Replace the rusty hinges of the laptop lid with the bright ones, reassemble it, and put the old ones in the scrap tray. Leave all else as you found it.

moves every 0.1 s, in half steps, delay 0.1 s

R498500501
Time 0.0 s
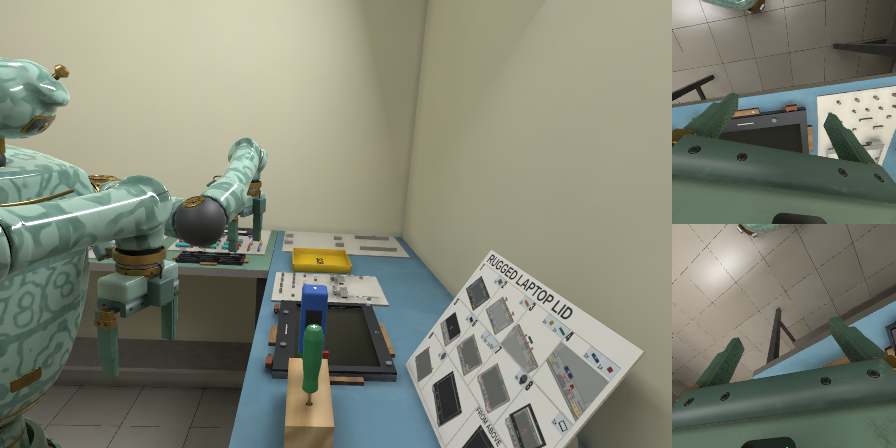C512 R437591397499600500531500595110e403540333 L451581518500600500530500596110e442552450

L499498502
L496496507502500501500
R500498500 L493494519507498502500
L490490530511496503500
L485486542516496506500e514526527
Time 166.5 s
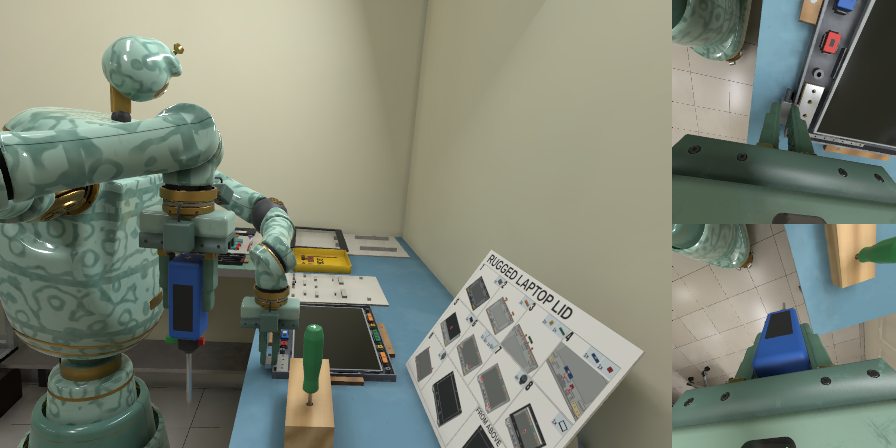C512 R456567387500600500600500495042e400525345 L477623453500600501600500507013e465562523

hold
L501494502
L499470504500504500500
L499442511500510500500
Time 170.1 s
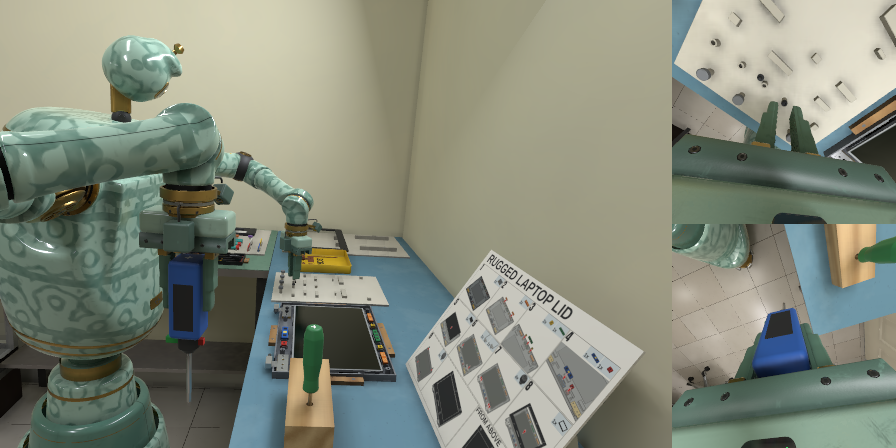C512 R456567387500600500600500495042e400525345 L479616565500600500556500417017e428541612

L499526498
L500528500
L498522501
L498512501
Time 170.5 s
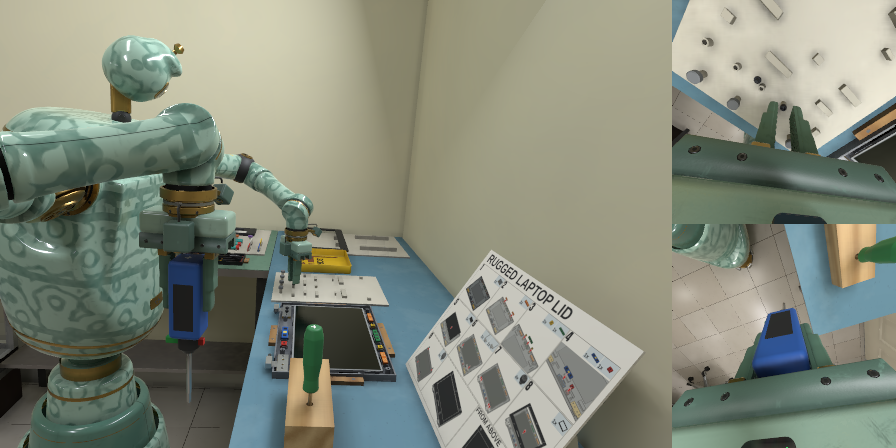C512 R457567387500600500600500495042e400525345 L479620564500600500556500417017e429543612

hold
hold
L500498500500500500491
hold
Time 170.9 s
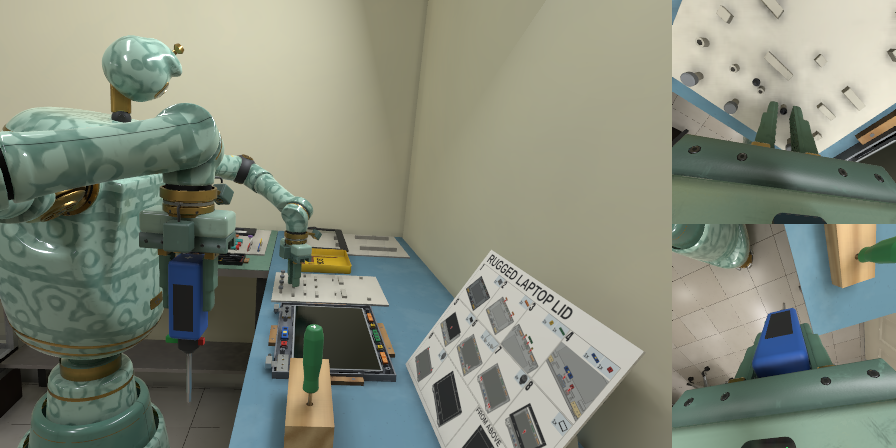C512 R456567387500600500600500495042e400525345 L479621564500600500556500417017e429544612

hold
hold
L498500501500500500497
L498500501500500500507
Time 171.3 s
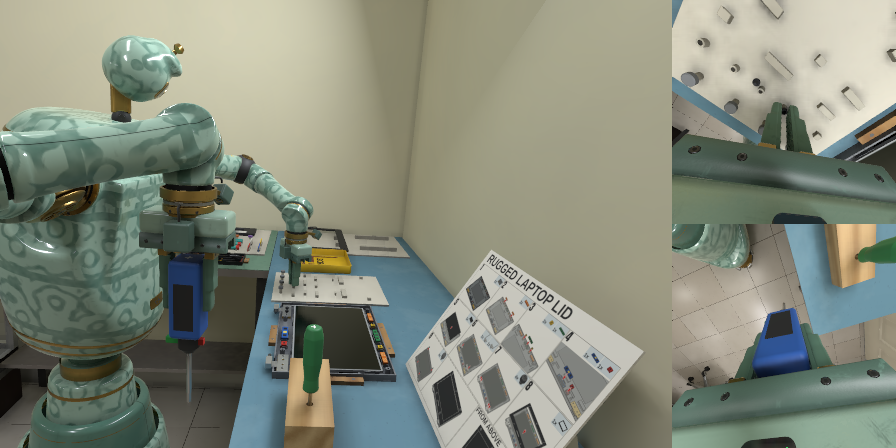C512 R456567387500600500600500495042e400525345 L479621564500600500556500417008e429543612

hold
hold
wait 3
L500484500
L499468498500502500500
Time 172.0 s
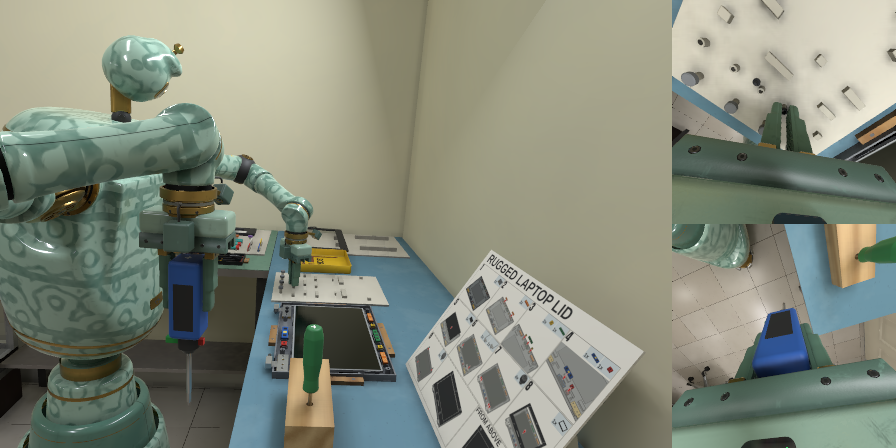C512 R456567387500600500600500495042e400525345 L479621564500600500556500417009e429543612

L499446484500506500500
L500432465500508500500
L504442434500512500500e540482480
L505464407500514500500e564490463
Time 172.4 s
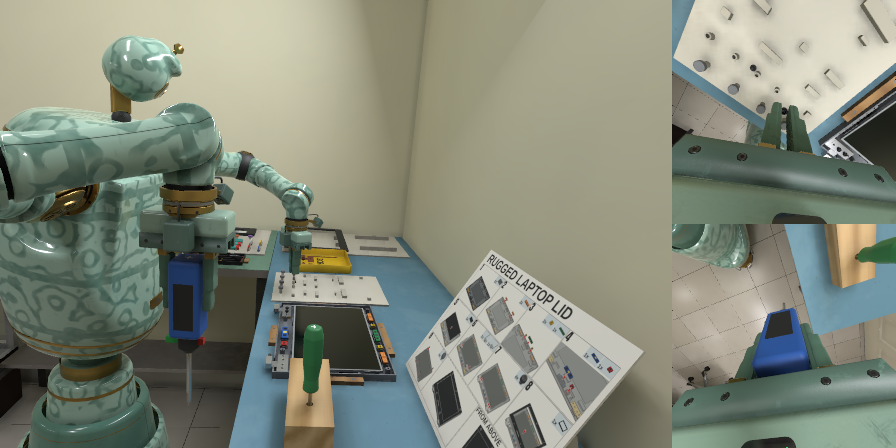C512 R456567387500600500600500495042e400525345 L479609559500600500552499415009e430541612

L505482393500514500500e577500449
L503492389500514500500
L503498389500514500500
L503500389498514501500
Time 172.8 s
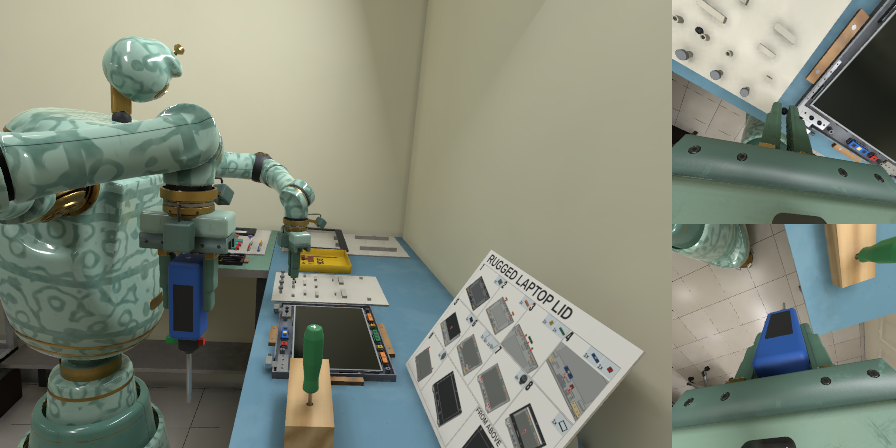C512 R457567387500600500600500495042e400526345 L480606536500600501543500410009e445540601

L503500389498514501500
L503500389498514499500
L503500389499514498500
L503498389499516498500
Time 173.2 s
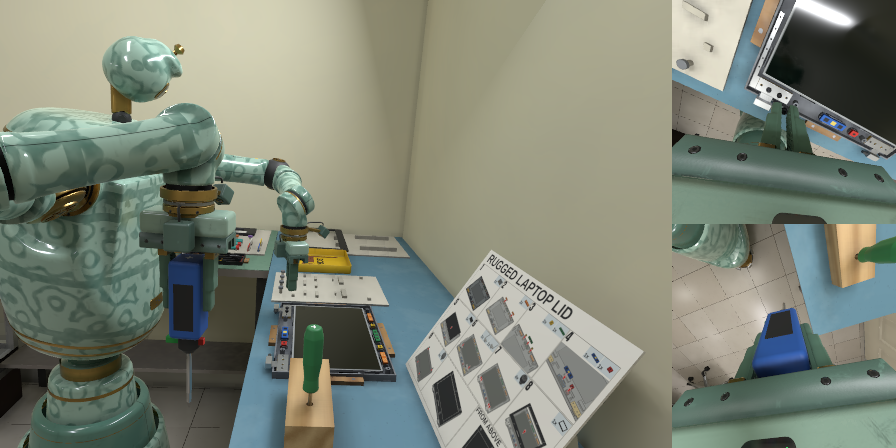C512 R457567387500600500600500495042e400525345 L481606513500600500533500406009e460542584

L503498389500516500500
L504498391498514501500
L504498391498514499500
L504500391498514499500
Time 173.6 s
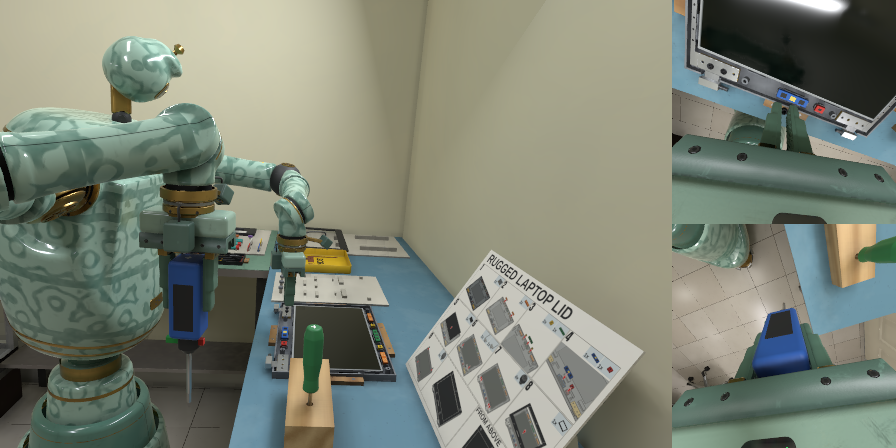C512 R457567387500600500600500495042e400525345 L482606489499600500523501403009e469543562

L504502391499514498500
L503508393499514498500
L504524405498514499500
L503542424498512499500
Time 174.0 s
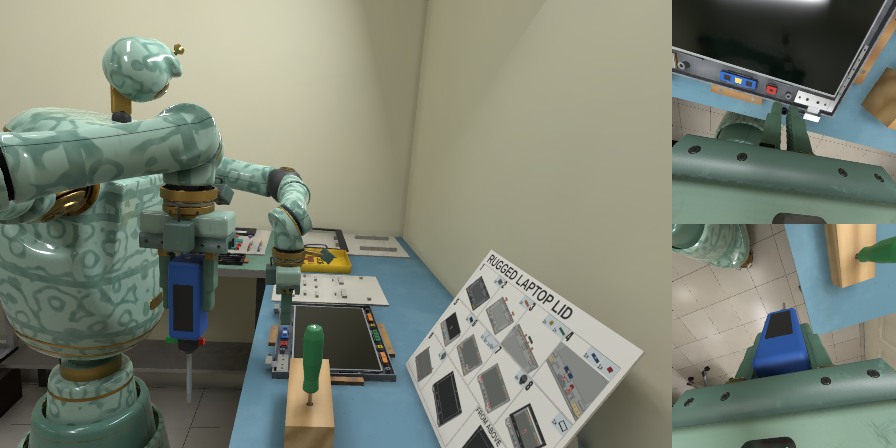C512 R456567387500600500600500495042e400525345 L482608465500600501512501401009e472544539

L502550458498508499500
L502546485
L502528501
L501510504500502500500
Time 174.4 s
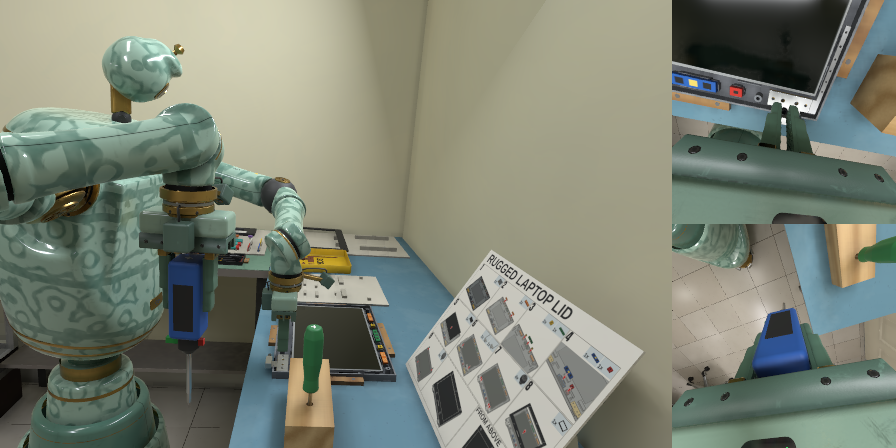C512 R457567387500600500600500495042e400526345 L483617457500600500507500400009e469550527

hold
hold
hold
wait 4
L499510502
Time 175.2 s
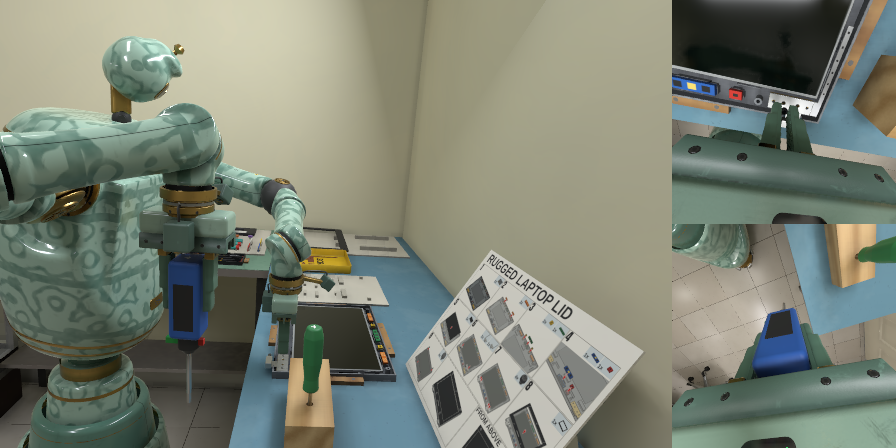C512 R456567387500600500600500495042e400526345 L483618458500600500506500400009e469550527

L499518504
L501520502
L500516500
hold
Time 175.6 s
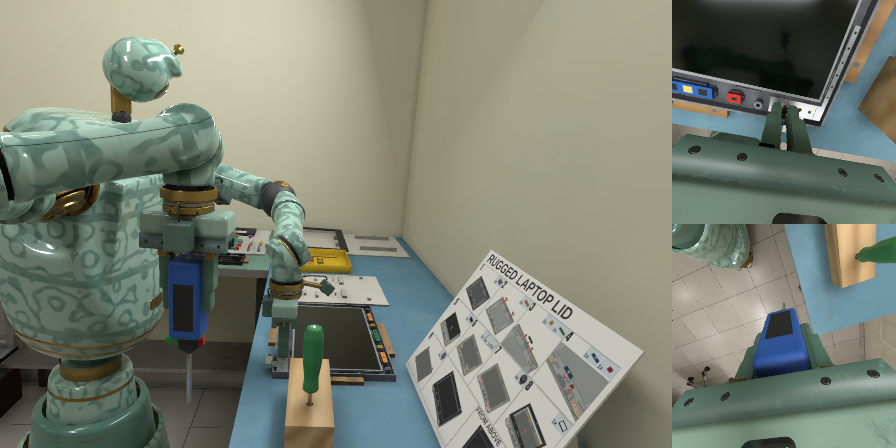C512 R457567387500600500600500495042e400526345 L483621458500600500507500400009e469552527

hold
L500500500
hold
L500500500499500498510
L500498500499500498507
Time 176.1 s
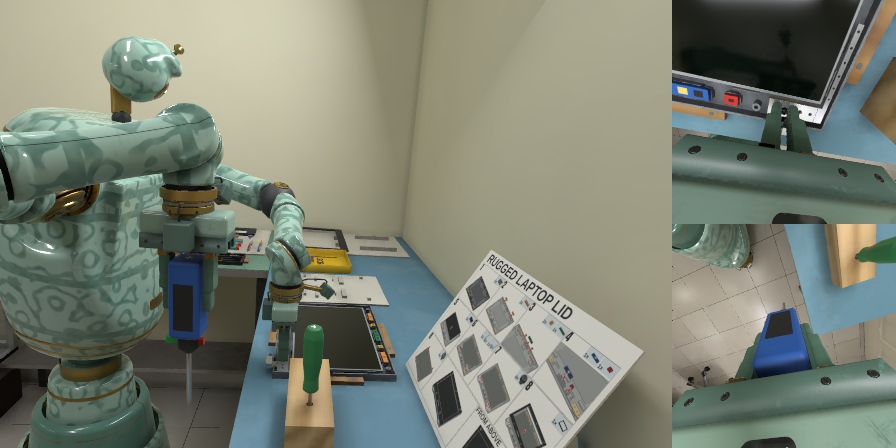C512 R456567387500600500600500495042e400525345 L483622458500600500507500400009e469553527

L498496501
hold
hold
hold
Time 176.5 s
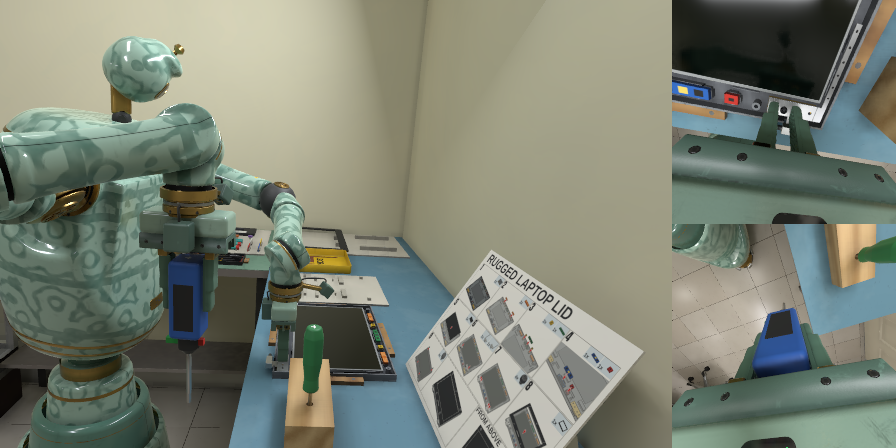C512 R456567387500600500600500495042e400526345 L483622458500600500507500400016e469553527

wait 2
L499470504501494502500
L499442513499488504500
L497434540498480507500
L494444573498472509500
